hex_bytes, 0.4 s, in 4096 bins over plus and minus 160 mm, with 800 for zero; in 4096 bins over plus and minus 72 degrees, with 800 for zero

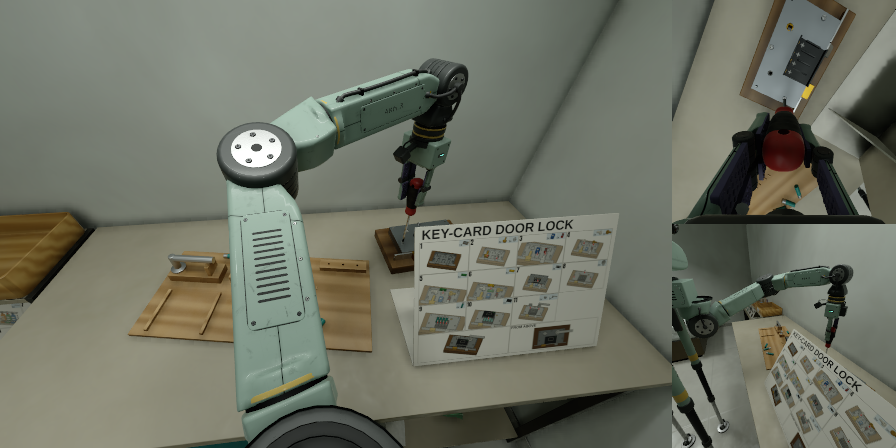R 187 367 521, 0 100 0, 59 0 -80, 30. Base. Camera 1355, 0 66 75, 100 0 0

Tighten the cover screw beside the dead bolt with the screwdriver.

80C82A7FE8067F7244D2D800800800
